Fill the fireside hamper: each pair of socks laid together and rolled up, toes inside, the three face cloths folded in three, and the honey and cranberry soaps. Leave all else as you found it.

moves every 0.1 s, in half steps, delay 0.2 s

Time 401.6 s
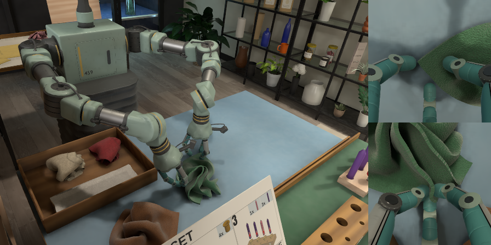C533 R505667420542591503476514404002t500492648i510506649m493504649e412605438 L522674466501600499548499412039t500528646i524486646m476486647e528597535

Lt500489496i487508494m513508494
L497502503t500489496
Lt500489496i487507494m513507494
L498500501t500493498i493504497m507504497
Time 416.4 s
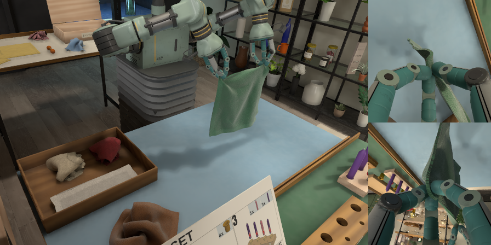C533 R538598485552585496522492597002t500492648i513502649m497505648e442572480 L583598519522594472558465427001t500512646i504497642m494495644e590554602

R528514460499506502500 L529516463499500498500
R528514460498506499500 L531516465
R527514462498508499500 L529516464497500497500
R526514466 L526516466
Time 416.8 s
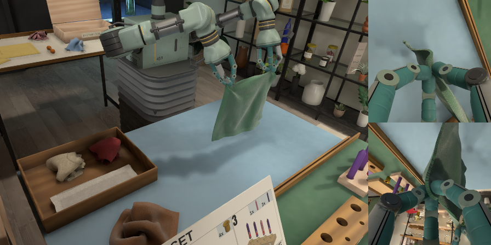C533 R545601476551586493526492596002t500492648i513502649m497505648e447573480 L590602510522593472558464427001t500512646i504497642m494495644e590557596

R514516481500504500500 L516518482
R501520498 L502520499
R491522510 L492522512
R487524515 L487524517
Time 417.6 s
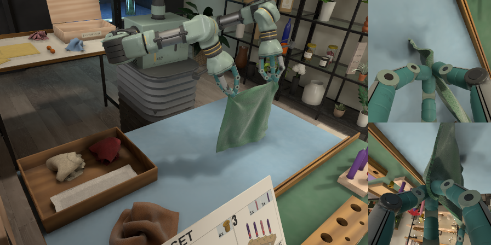C533 R547610473551586492529492595002t500492648i513502649m497505648e449578479 L592611508523593470557462427001t500512646i504497642m494495644e591563594

R471534536501500502500 L473534536501500502500
R471534536 L473534536
R471536536503500503500 L473536536503500503500
R473538536503498503500 L473536538503500503500
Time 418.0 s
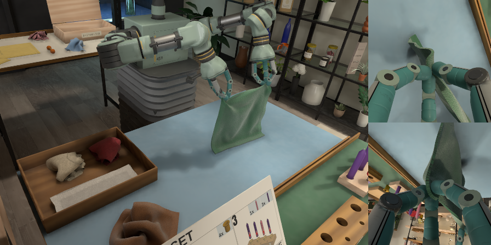C533 R542616479550586492529492595002t500492648i513502649m497505648e444582478 L587617513523593470557463427001t500512646i504497642m494495644e595565598

R471536536503498503500 L473536538505500504500
R471536536503498503500 L473536536
R471536537503498503500 L473536536503500503500
R473534536503498503500 L473536536503500503500
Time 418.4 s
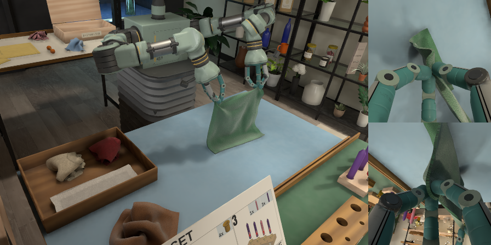C533 R537624485549587494529491595002t500492648i513502649m497505648e441585477 L582624520521594472558465426001t500512646i504497642m494495644e597568601

R473536536503498503500 L471536537505500504500
R474532534 L474532534
R481522524 L483522524
hold
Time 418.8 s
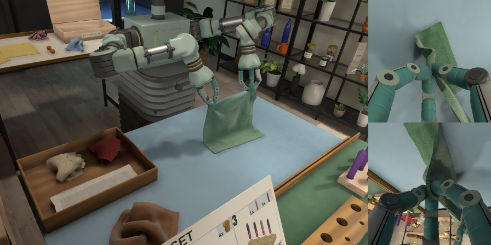C533 R533630491548588496528489595002t500492648i513502649m497505648e438589476 L578630525519595474558468425001t500512646i504497642m494495644e599572603

R497500503 L496500505
hold
hold
hold
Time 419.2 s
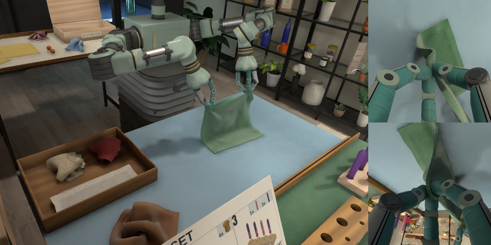C533 R531633494548588496528489595002t500492648i513502649m497505648e436591475 L576634528519595475558469425001t500512646i504497642m494495644e600573604

hold
hold
hold
hold
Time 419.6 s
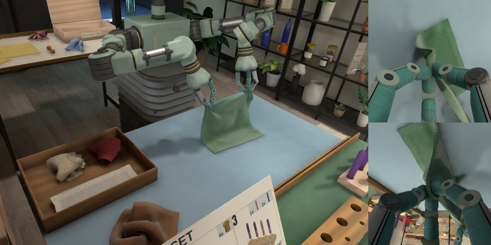C533 R531633494548588497528489595002t500492648i513502649m497505648e436591475 L576634528519595475559469425001t500512646i504497642m494495644e600573604

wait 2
R490510514503502503500 L492510512503502503500
R484524527505504504500 L487522523505506504500
R477536537507504506500 L483532532507508504500
R477538537507504506500 L483534532507508504500
R477538537507504506500 L483534532507506506500
R477536537507506504500 L483534532507506506500
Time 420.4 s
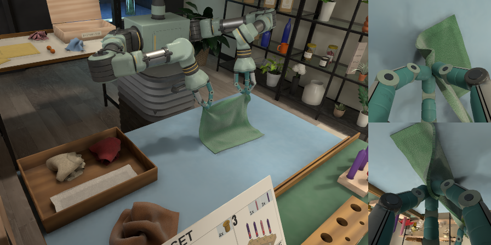C533 R529637498546589498529487595002t500492648i513502649m497505648e436593475 L574637531517596477557472423001t500512646i504496642m494495644e601575605

R477536537507506504500 L481532532507506506500
R477536537507504506500e501520498 L481532532507506504500
R478538535509500507500e501520498 L481532532509504505500
R480536534510498507500e501518498 L483530531510502507500
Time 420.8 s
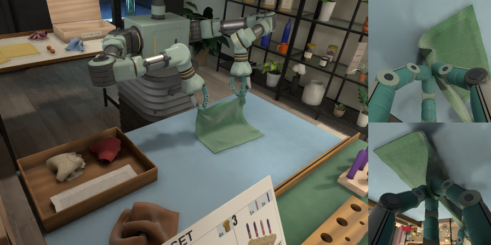C533 R525644504543590501533484593002t500493648i514502649m497505648e436597475 L571644537513597481554477419001t500512646i504496642m493495644e603579606

R479538529510496507500 L481534530510502507500
R479534529510496507500 L482530528510500507500
R479532529509496507500 L482530528510500507500
R482532528509496505500 L482528528510500507500
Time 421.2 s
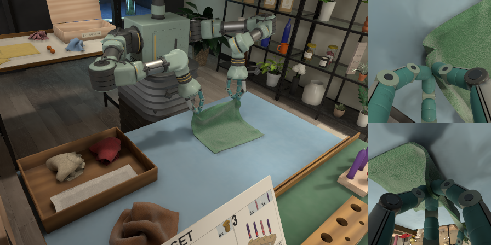C533 R521651510539592506533480592002t500493648i514502649m497505648e436601475 L568650543508599486554484417001t500512646i504496643m493494644e604582607

R486522519507496504500 L488520521507500504500
R493510510
hold
hold
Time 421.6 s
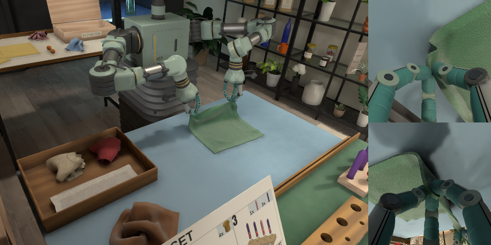C533 R518657515536592512531475592002t500493648i514502649m497505648e435605475 L565656547504600492554491416001t500512646i504496643m493494644e604586607

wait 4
L499498502
hold
hold
R504498493503498505500 L507496491507500504500
R511498484507496510500 L514494479514500508500
R515498477513494514500 L519492470518500511500
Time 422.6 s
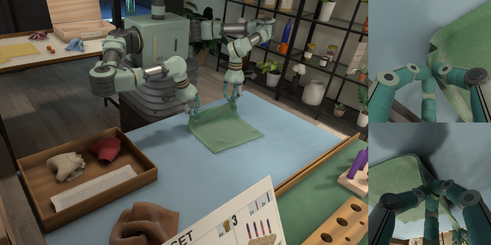C533 R518658515536593513531475592002t500493648i514502649m497505648e435606475 L565656548504600493554491416001t500512646i504496643m493494644e604586607

R515500475515492515500 L519494470518500511500
R515502477513494514500 L516498471516500511500m516511489
R514504479511494513500 L518502472516500509500
R514506481509494513500 L518506472514500508500
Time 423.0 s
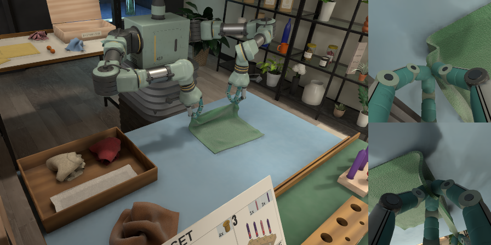C533 R520658511527594522530470591002t500493648i514502649m497505648e438605475 L568655543498600504554504416001t500511646i504496643m493494645e603585602

R512506479509494513500 L518508472514500508500
R512508479509496513500 L518508472512500508500i488508491
R514508479511496511500 L518508472512500508500
R512510480509496511500 L518512474512500508500
